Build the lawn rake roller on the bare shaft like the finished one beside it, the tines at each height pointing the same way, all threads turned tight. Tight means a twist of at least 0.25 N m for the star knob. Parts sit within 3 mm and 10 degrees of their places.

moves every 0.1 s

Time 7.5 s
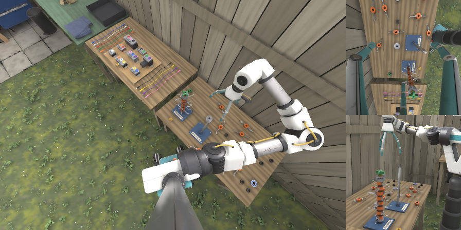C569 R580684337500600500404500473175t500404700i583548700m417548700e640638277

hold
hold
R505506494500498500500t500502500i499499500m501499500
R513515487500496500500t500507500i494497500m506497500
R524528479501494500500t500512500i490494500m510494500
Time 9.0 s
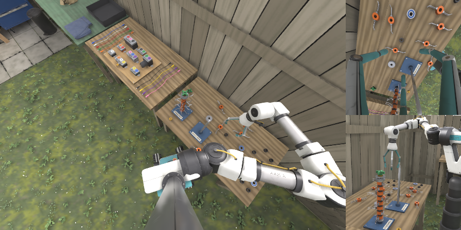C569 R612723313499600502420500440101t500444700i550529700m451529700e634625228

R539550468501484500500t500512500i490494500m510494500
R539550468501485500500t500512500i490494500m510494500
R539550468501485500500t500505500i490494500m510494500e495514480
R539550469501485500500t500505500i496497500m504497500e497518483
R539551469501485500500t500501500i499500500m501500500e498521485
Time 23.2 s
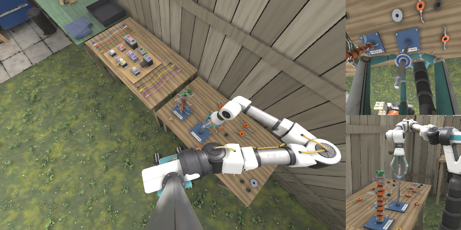C569 R563728320480598506502506400044t500471699i525514698m475514699e641631259

R503567498505501511500i485492496m516491495
R501570499503500506500
R500571499m519492495
R499572499
R499572498
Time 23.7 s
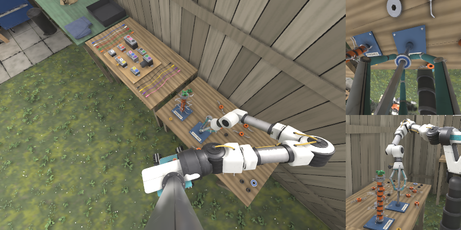C569 R564755320470595510501511401044t500472699i523514698m473513699e641635265

R499570498
R499560498i488492497m521492494
R498547498t500509498i491494498m515495496
R498530498t500503500i497498500m505498499
R498517498t500499500i500501500m499500500
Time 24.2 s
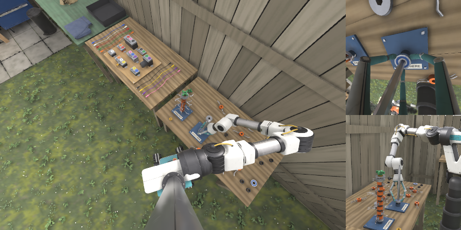C569 R564775319470595510501511401044t500471699i523514697m473513699e641646278

Rt500499500i501501500m499501500
Rt500499500i502501500m498501500
R498499500t500499500i502501500m498501500
Rt500495500i505503500m495503500
Rt500494500i507504501m496504500
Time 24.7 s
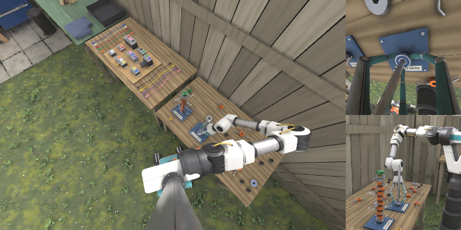C569 R564779319470595510501511401050t500468699i525515698m470514699e640648279

Rt500495500m497504500
Rt500497500i504502501
hold
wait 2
R508492496
R520485494t500502500i498499500m502499500e504481475
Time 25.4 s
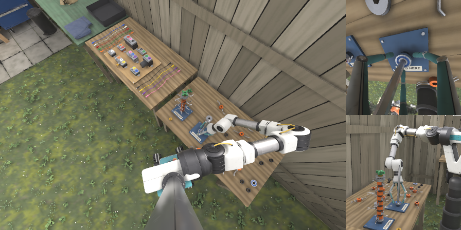C569 R564778319470595510501511401063t500462699i532519699m467519699e640647278

R540482491t500504500i497497500m504498500
R555482490t500504500
R567485493t500500501i500500501m501500500
R572488496500499499500t500504499i494497499m506497499e500476456
R575490500500497499500t500502500i498499500m502499500
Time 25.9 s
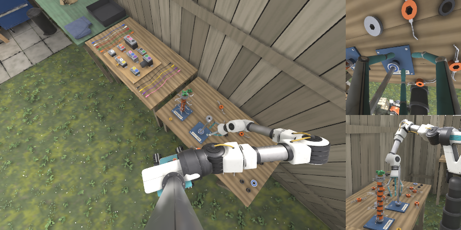C569 R585772317471595509501510401056t500465699i530517699m471517699e641635263

R575492503500496499500t500504499i495497499m505497499
R574493505500496499500t500509499i490494498m510494498
R574493508500496498500t500500501i501501501m499501501
R574493511500496498500t500497501e501510487
R574494513500495497500e502514495
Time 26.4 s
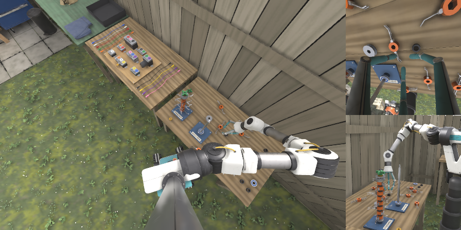C569 R615770319472596507507509401047t500469699i525515699m475515699e641634253

R573495515500495497500e503518503
R573496517500496497500
R573498519500496497500m499500500
R573499521500496497500
R572502523500496498500
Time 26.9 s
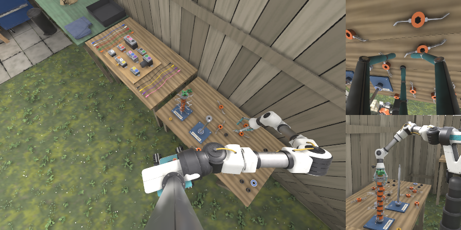C569 R645769326474596505513509401052t500467700i528516700m472516700e642640256

R569505524500497498500
R558509521500498498500
R544512517
R526510511
hold
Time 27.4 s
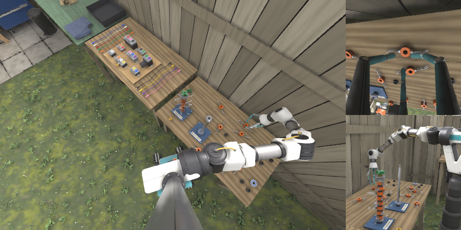C569 R667773333475597504516508402052t500467700i528516700m472516700e641649270

R504501502
hold
hold
hold
R497508499
R496519499
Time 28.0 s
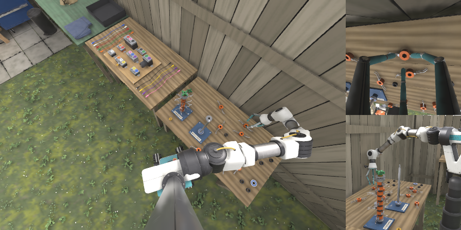C569 R668775334476597504516508402052t500467700i528516700m472516700e641650272

R495528500
R496529499t500503500i497498500m503499500
R497521499t500508500i492495500m508496500
R498512498t500502499i497498499m503499499
R498504499t500506499i492495498m508495498
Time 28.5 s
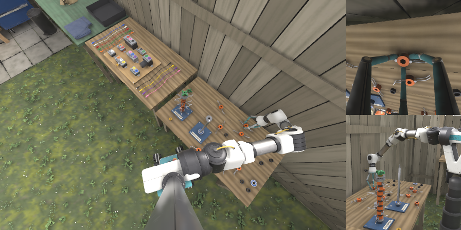C569 R667785334476597504516508402040t500473699i522513699m477513700e640654278

Rt500504500i497498500m503498500
Rt500503501
Rt500501500i499500500m502499500
Rt500504498i494496498m508495497
Rt500509497i489494496m513492495
R497496499t500510497i488493496m513493495
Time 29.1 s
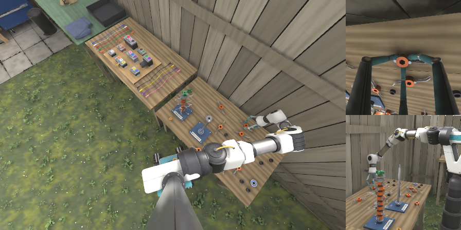C569 R668785334476597504516508402035t500475699i519511698m480512699e640654278

R495486498m512493496
R492472498t500509498i489494497
R484456496
R474444495e504470466
R466438494e502463464
